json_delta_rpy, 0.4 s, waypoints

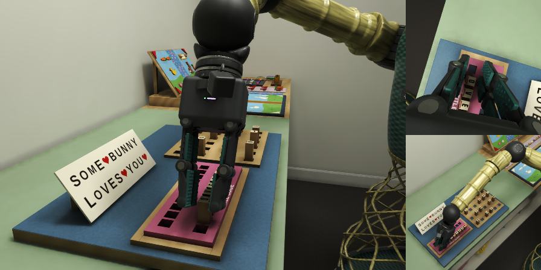R 806 355 847, 18 39 -90, 91 -42 1, 26. Camera 866 703 1036, -16 -94 -30, -99 16 1

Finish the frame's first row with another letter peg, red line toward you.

{"arm": {"position": {"x": -28.8, "y": -47.7, "z": 49.2}, "rotation": {"roll": -0.1, "pitch": -0.1, "yaw": 14.8}}}
